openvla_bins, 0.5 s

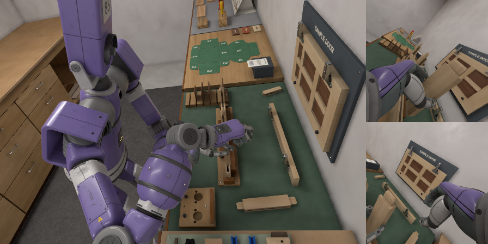R 171 63 757, 49 50 71, 78 -62 -10, 38, tips 15 20 124, 24 73 126, 6 73 125, -10 40 66. L 153 89 923, 100 2 0, -2 69 -72, 50, tips 14 -13 124, 24 -77 125, 6 -78 125, -10 -43 56. Base. Camera 908, -19 -72 -67

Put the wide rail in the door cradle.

128 128 128 128 128 128 99 128 128 128 128 128 128 128 128 128 128 128 128 129 133 133 128 128 128 93 129 128 128 128 128 128 128 128 128 128 128 128 128 128 128
